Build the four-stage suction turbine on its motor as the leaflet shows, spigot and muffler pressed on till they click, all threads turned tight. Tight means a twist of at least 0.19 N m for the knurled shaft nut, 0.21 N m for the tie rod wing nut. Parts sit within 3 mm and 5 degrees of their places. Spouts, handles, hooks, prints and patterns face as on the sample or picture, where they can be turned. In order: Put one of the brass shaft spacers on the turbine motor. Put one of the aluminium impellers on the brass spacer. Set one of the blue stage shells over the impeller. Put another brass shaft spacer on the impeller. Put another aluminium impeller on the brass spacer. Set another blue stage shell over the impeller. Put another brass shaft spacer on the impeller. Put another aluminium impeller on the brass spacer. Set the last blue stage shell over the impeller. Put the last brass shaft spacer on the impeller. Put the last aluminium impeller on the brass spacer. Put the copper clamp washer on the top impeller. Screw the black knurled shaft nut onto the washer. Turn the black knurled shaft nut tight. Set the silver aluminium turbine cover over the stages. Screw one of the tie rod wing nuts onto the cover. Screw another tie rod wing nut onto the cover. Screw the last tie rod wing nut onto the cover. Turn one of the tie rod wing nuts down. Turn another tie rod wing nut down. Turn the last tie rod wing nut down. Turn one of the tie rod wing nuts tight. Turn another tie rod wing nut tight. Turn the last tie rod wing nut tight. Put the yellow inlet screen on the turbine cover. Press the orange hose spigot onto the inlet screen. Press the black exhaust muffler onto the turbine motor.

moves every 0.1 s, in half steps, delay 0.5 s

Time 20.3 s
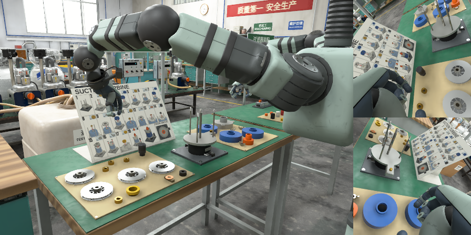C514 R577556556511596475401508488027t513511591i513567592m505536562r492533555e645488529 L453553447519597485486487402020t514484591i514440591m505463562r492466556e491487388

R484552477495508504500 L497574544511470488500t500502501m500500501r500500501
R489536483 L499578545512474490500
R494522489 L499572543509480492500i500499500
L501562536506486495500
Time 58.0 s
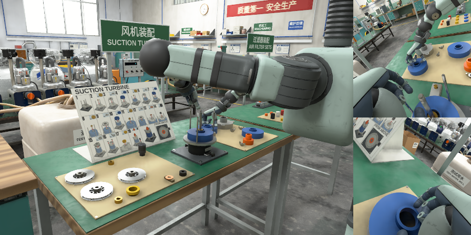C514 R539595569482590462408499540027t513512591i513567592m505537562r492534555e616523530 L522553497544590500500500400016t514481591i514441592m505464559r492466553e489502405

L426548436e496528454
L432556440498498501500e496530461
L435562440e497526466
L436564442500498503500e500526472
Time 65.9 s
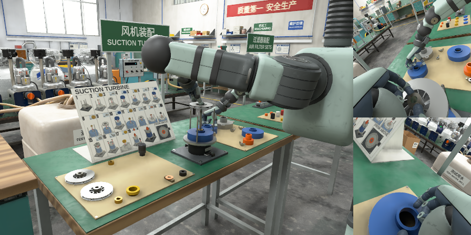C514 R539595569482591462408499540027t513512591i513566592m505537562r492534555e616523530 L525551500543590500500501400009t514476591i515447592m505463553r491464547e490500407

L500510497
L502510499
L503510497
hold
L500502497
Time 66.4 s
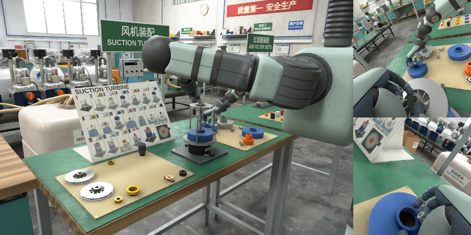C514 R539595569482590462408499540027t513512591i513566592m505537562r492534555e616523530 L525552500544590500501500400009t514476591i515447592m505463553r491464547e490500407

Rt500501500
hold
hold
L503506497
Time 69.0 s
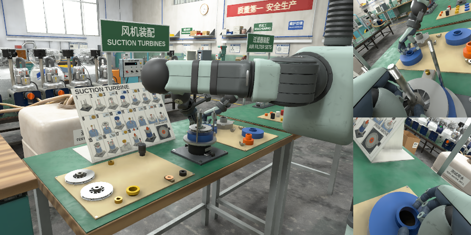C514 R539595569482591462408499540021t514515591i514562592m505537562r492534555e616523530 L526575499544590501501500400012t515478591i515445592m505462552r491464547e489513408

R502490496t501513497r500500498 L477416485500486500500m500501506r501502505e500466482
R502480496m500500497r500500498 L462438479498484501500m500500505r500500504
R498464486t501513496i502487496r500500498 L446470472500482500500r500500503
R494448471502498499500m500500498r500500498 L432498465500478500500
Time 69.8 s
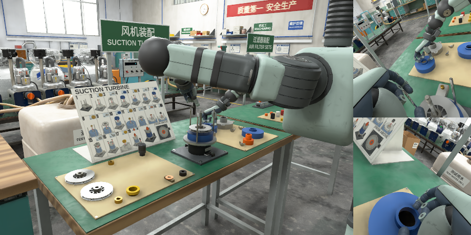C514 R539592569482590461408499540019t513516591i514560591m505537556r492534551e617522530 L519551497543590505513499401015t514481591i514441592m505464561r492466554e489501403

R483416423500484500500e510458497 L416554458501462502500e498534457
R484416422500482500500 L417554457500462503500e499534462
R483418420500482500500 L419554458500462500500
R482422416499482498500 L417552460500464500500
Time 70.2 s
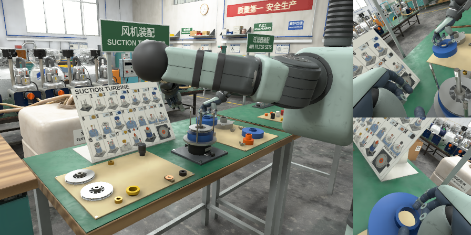C514 R537578558484591461407499537019t514516591i514560592m505537554r492534549e624511532 L503556490541590514533499406016t514481591i514441592m505464562r492466555e487503392

R480432410499482498500 L416554458500466500500
R478442404500482500500 L417552460501470502500
R478458399498484501500 L418554461500474503500
R478470396498488501500 L418552461500478503500
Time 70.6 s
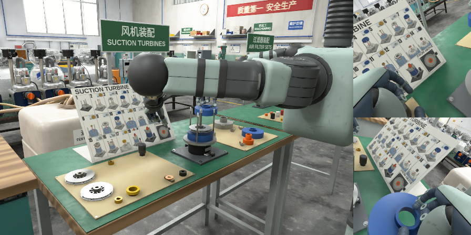C514 R533561543488591460403499526019t514516591i514560592m505537553r492535547e627501532 L485568482536590524557499418016t514480591i514441592m505464562r492466555e486510382

R479484400500490500500 L425548463500484500500
R481496409500492500500 L436540470500490500500
R488502429e475504495 L451530478e501522510
R494502455 L467520486501498502500
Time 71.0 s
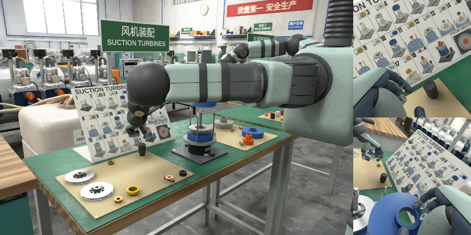C514 R529548524494591459401499514019t514516591i514560592m505537553r492535547e626492530 L467579474529590532574500433016t514480591i514441592m505464562r492466555e487514376

R499500477 L484510490
hold
L502498499
hold
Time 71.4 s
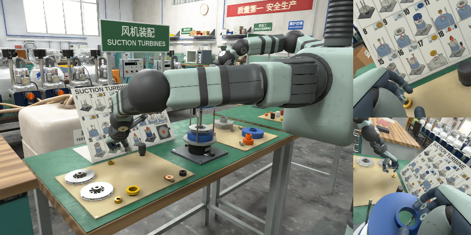C514 R524545504497591458400499507019t514516591i514560592m505537553r492535547e621488527 L452589467526590534581499441016t514480591i514441592m505464562r492466555e487518376

hold
hold
hold
R504500502 L507496502
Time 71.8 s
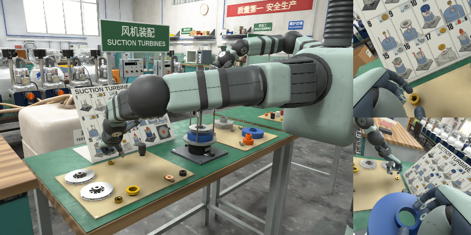C514 R523546499496591458400499507019t514516591i514560592m505537553r492535547e619489527 L448592465525590535581500441016t514480591i514441592m505464562r492466555e487520376

hold
hold
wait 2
R504504502497500500500
R505508503493500501500
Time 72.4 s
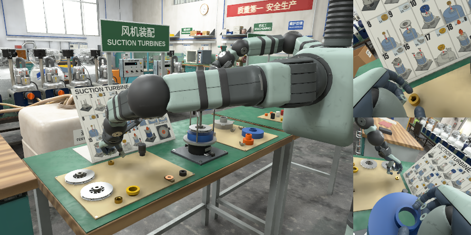C514 R523546499496591458400499507019t514516591i514560592m505537553r492535547e619489527 L448591465525590535581500441016t514480591i514441592m505464562r492466555e487520376

R504510505
R503508503
R503506497 L503498500
R503506497
R504508499
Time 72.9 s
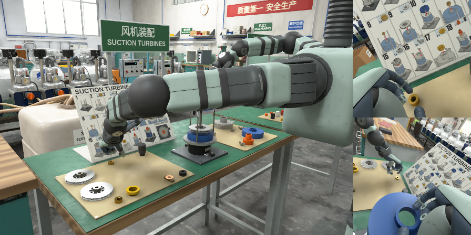C514 R523547500497590457400500507019t514516591i514560592m505537553r492535547e619489527 L448591465525590535581500441016t514480591i514441592m505464562r492466555e487520376

R503508500
R503506500
hold
hold
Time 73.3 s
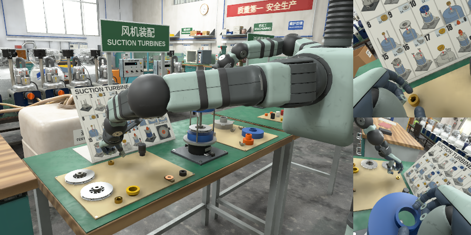C514 R523548500496589455400499507019t514516591i514560592m505537553r492535547e619491528 L448591466525590535581500441016t514480591i514441592m505464562r492466555e487520376

R504500499 L502498499
R504510499 L497502503
R503524500 L489508506
R503548500 L479518512
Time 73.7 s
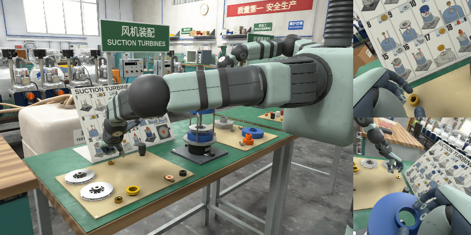C514 R523550500496589455400499507019t514516591i514560592m505537553r492535547e619492528 L448591466525590535581500441016t514480591i514441592m505464562r492466555e487520376

R503570500 L472528516
R503576500 L476534515
R503570500498500501500 L485534510
R504550499e494538505 L493528504
R504532499 L500518500
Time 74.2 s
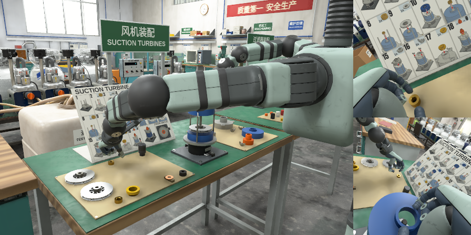C514 R523553500496589455400499507019t514516591i514560592m505537553r492535547e619493528 L447592466525590535581500441016t514480591i514441592m505464562r492466555e487521378

R504512499 L504508499
hold
hold
hold
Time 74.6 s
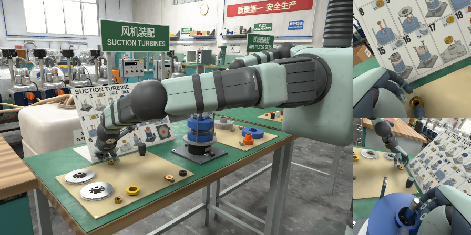C514 R523567500496589455400499507019t514516591i514560592m505537553r492535547e617501530 L442599469526590535581500441016t514480591i514441592m505464562r492466555e487524385

Rt500507498i501493498 Lt500497500i500504500
Rt500501500i500499500 Lt501495500i501505500
Rt500499500i500501500 Li501505500
Lt500497500i500505500
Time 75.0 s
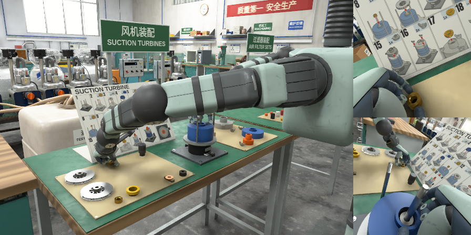C514 R524572500496589454400499507019t514516591i514560592m505537553r492535547e616504530 L441602469525590535581500441016t514480591i514441592m505464562r492466555e487526386

R502490499t500498500i500501500 Lt500501500i500501500
R502474499i500501500 Lt500498498i501505497m500500499r500500499
R502450499t499495500i499505500 Lt501493496i502509495m500500497r500500498
R504428499t499497499i499505499m500500504r500499504 Lt501489495i502511494
R507408502m500500505r500498505 Lm500500497r500500498
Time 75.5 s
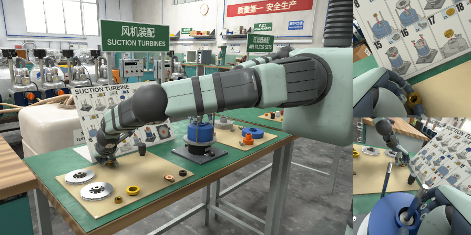C514 R524572500496589454400499507021t514516591i514562592m505537553r492535547e616504530 L441602469525590535581500441010t515477591i515445592m505464562r492466555e487526386

R511396507m500500505r500498505 L503494500t501488496i502512495m500500497r500500498
R521402516m500500505r500500505e526456494 L503488500r500500498
R532416523502502499500m500500504e534468497 L506478501m500500497r500500498
R545446533e543480501 L518464506r500500498
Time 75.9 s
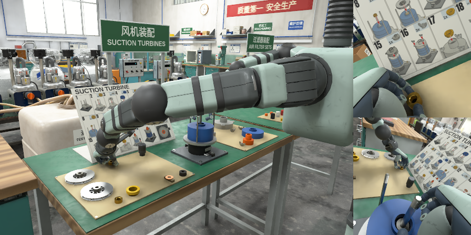C514 R523565500496589454400499507025t513512591i513565592m505537553r492535547e617501530 L441602469525590535581500441008t515476590i515447591m505463560r492466554e487526386

R555476541m500500502 L534454513500502500500
R568506553 L558446520497508500500m500500498r500500498
R575524562501500502500 L573442525498516501500
R581540566 L584440532500522500500
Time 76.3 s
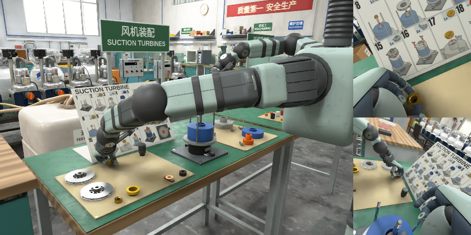C514 R526545502496589455400499507027t513512590i513567591m505537560r492533554e622491528 L441601469525590535581500441008t514476591i515447592m505463557r492466552e487526386

R579546564503502500500 L587440532500528500500m500499499r500499498
R577552561 L587440532500532500500e498480507
R575554559502502499500 L585444531500536500500
R575556559 L582446530500538497500
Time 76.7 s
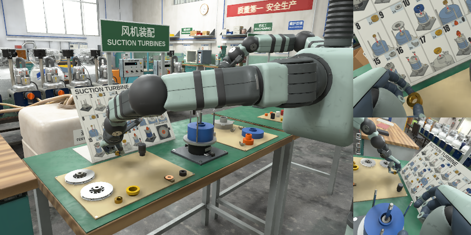C514 R537542512496589455400499508027t513512590i513567591m505537562r492534555e633489529 L450592472527591533579499438008t514476591i515447592m505463555r492466549e486521383

R575556559e543532498 L580446530499538498500m500500499r499499499
R574556561502502499500e537532498 L577448530500538500500
R573554559 L577448530500538500500
R574554558 L580448530500538500500
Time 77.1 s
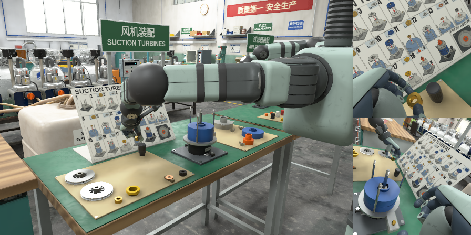C514 R553552525495590457400499509027t513512590i513567591m505537562r492534555e647494530 L467580478532591527565500424008t514476591i515447592m505463553r492465547e486515381

R574554558501502502500 L585448531500538500500
R573556559 L589452532502536499500
R571554558 L592456533502534499500
R563548551502500499500 L593464534500528500500e509486555
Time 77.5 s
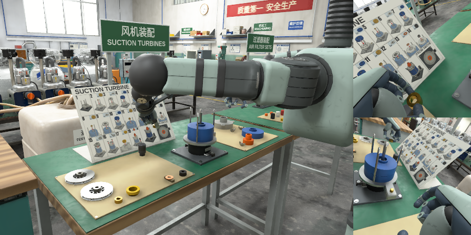C514 R569564538495590457401499510027t513512590i513567591m505537562r492534555e657500530 L483569485539591517542499409008t514476591i515447592m505462553r491464547e486510385

R554540543 L593472534500522500500
R538528531 L587482529500516500500
R524518516 L573488522500510500500
R512508505 L551492515
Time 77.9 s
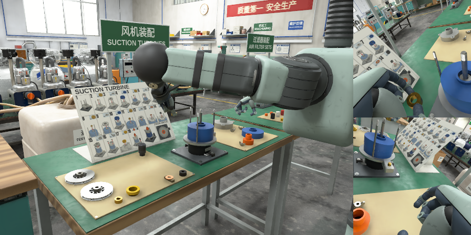C514 R584575551494590458401499511027t513512590i513567591m505537562r492534555e662505529 L501559491542590507516500401008t514476591i515447592m505463552r491464546e487505393

L532494507502502499500
L515498503
Lt503488495
hold
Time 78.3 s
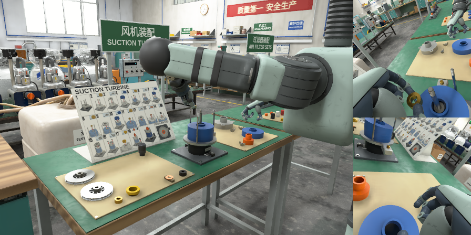C514 R594583560495591458401499511027t513512590i513567591m505537562r492534555e661507530 L520554498542591500501499400008t514476591i515447592m505463552r491464546e489501404

hold
hold
hold
R499496496 L498498494
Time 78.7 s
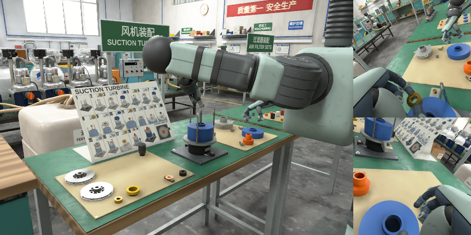C514 R595584560495591458401500511027t513512590i513567591m505537562r492534555e661508530 L526553500543590500500500400008t514476591i515447592m505463552r491464546e490501408

R498496494 L496500493
R498496494
hold
L500498497
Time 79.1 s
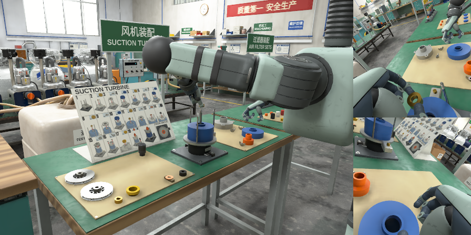C514 R595584560495591458401500511027t513512590i513567591m505537562r492534555e661508530 L526554500543590500500500400008t516476591i515448592m505463552r491464546e490501408

hold
hold
L499502496500500497500
L499506496
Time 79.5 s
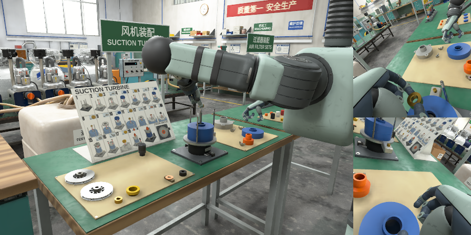C514 R595584560495591458401500511027t513512590i513567591m505537562r492534555e661508530 L525554500543590500500500400008t516476591i515448592m505463552r491464546e490501407

L499510496500500497500
L500510497
L500510497
L500508497
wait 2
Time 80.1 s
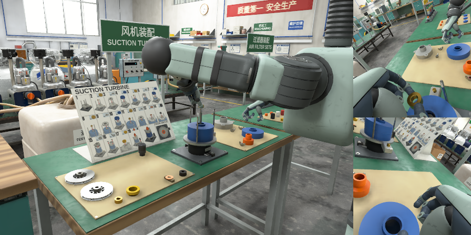C514 R595584560495591458401500511027t513512590i513567591m505537562r492534555e661508530 L525554499544590500500500400008t516476591i515448592m505463552r491464546e490501407

hold
L500506497
L500516497
L500534497
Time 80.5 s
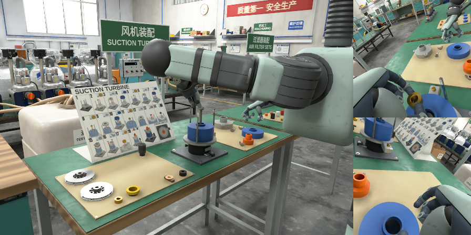C514 R595584560495591458401500511027t513512590i513567591m505537562r492534555e661508530 L525556500545589500500500400008t516476591i515448592m505463552r491464546e490503407

L499546496
L499552496e498534504
L500546497t500488494e499530506
L502534496e499522506
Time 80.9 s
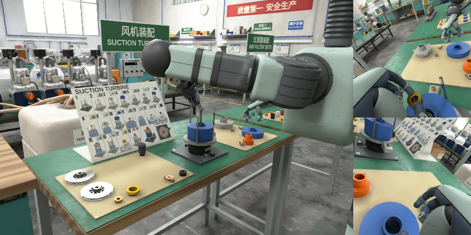C514 R595584560495591458401500511027t513512590i513567591m505537562r492534555e661508530 L525557500545590500500500400008t516476591i515448592m505463552r491464546e490503407

L499520496e502514506
L499510496
L500504497498500501500
hold
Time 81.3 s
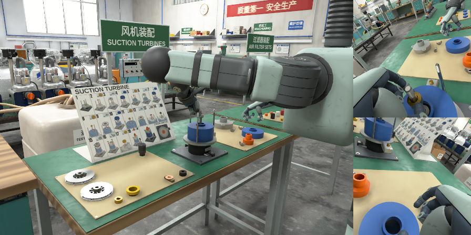C514 R595584560495591458401500511027t513512590i513567591m505537562r492534555e661508530 L525566500545590500500500400008t516476591i515448592m505463552r491464546e489507408

hold
R499508490 L499500496t500491496i501509495
R500518484 Lt500497499i500503499
R499534480 Lt500501500i501500500
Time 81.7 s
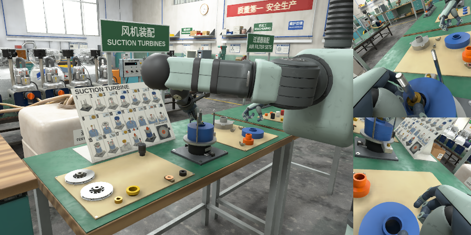C514 R595584560495591458401500511027t513512590i513567591m505537562r492534555e661508530 L525571500545590500500500400008t515476591i515447592m505463552r491464546e489511408

R499542480 L499498496i500499500
R498540486 L500490497t500501500i500499500
R499528493 L500476497t500501500i500499500
L499448496t500504500i500497500
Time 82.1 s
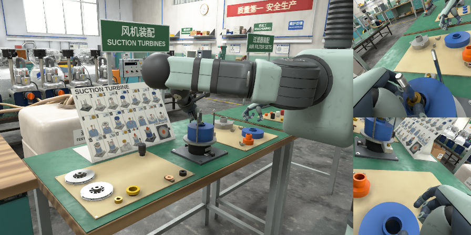C514 R595585560495591458401500511027t513512590i513567591m505537562r492534555e661509530 L525571500544590499500499400008t515476591i515447592m505463552r491464546e489511409

R502502496 L496426493500498500500t499506500i499494499m500501503r500501503
L491410486500496500500t499504500m500500505r501502505
L481408477500494500500t499501500i499497500m500500505r501502507
L469430466500492500500t500499500m500500505e494474461
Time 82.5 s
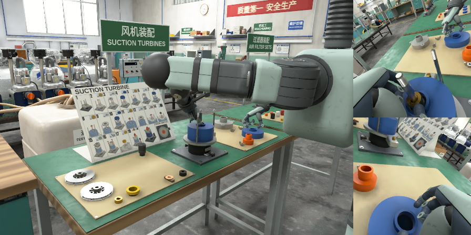C514 R595593557495591458401500511027t513512590i513567591m505537562r492534555e661512530 L525571499544590499500499400010t515477591i515446592m505463552r491464546e489510408

L457458455500492500500i500501500m500500505r500500504
L441490442500490500500t500499500
L431510433500488500500m500500503
L427524425500484500500r500500501
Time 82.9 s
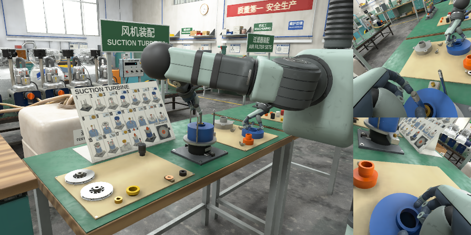C514 R595595556495591458401500511027t513512590i513567591m505537562r492534555e661513530 L524557498544590500501499400017t514482591i514441592m505463555r491465549e489503406

L426532424500482500500
L425538422500482500500
L426542424500480500500e504532424
L427542425501478502500e509534430
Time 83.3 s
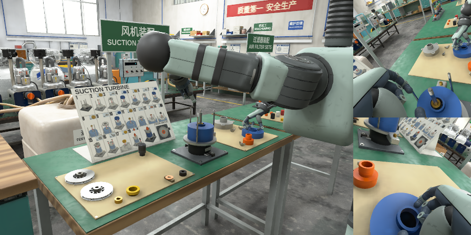C514 R595595556495591458401500511027t513512590i513567591m505537562r492534555e661512530 L516548490544590503508499400017t514481591i514441592m505463561r492466554e488499395

L427544425500478503500
L427544425498478501500
L427544425500480500500
L427542428500480500500
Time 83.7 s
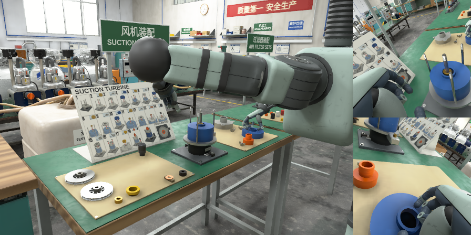C514 R595594556495591458401500511028t513512590i513567591m505537562r492534555e661512530 L500554475543590508520499402016t514481591i514441592m505463562r492466555e487503378

L427542428500480500500
L429544427500480500500
L429544427501482502500
L429544427500484503500
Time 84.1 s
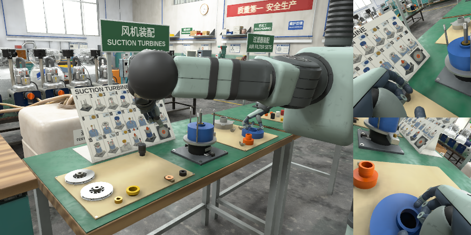C514 R595594556495591458401500511028t513512590i513567591m505537562r492534555e661512530 L485563460541590514535499406016t514481591i514441592m505463562r492466555e490509364

L429544427498484501500
L427542428500486500500
L431542430500490500500
L438536437
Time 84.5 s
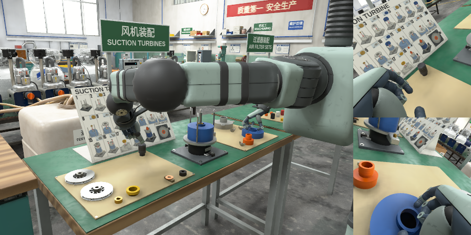C514 R595594556495591458401500511028t513512590i513567591m505537562r492534555e661512530 L469572446538590520548499412016t514481591i514441592m505463562r492466555e493512354

L448530447498496501500
L462522461
L477514475
L490506488
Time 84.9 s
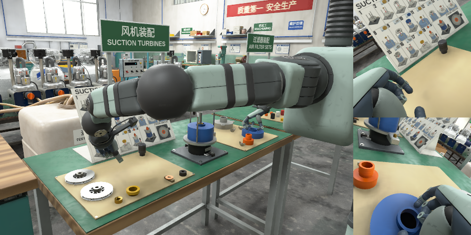C514 R595594556495591458401500511028t513512590i513567591m505537562r492534555e661512530 L454582431535590524557499418016t514481591i514441592m505463562r492466555e495514351

hold
L502498499
hold
hold
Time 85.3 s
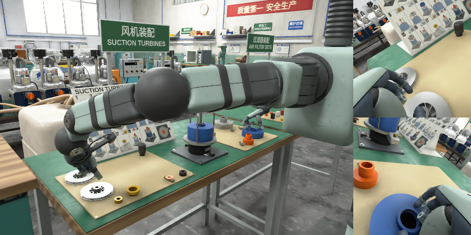C514 R595594556495591458401500511028t513512590i513567591m505537562r492534555e661512530 L442588420534591525560499420016t514481591i514441592m505463562r492466555e494515353

hold
R503500500 L503498500
R503500503 L504498502
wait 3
L505508503503498500500
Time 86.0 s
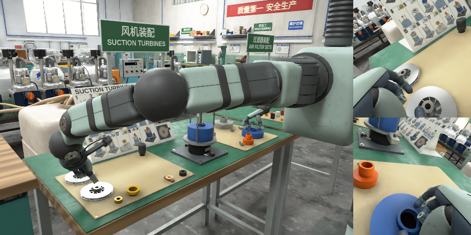C514 R595594556495591458401500511028t513512590i513567591m505537562r492534555e661512530 L441589418534591525560499420016t514481591i514441592m505463562r492466555e493516354

L508520506503496500500
L511534507500494500500
L512542508500492500500
L509540505500494500500e499522506
L504530502
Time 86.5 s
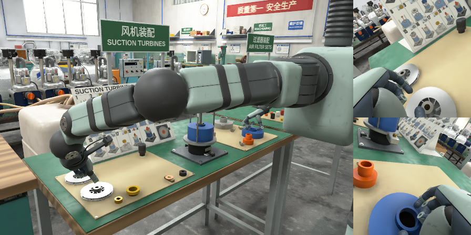C514 R595595557495591458401500511028t513512590i513567591m505537562r492534555e660512530 L441589419534591525560499420016t514481591i514441592m505463562r492466555e493516354

L502514499
hold
hold
hold
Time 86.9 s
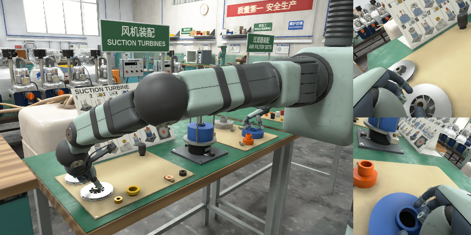C514 R595595557495591458401500511028t513512590i513567591m505537562r492534555e660512530 L442596420533590527563500423016t514481591i514441592m505463562r492466555e493518354

L502500499
Lt500497500i500504500
Lt500495500i500505500
Li501505500
Li501505500
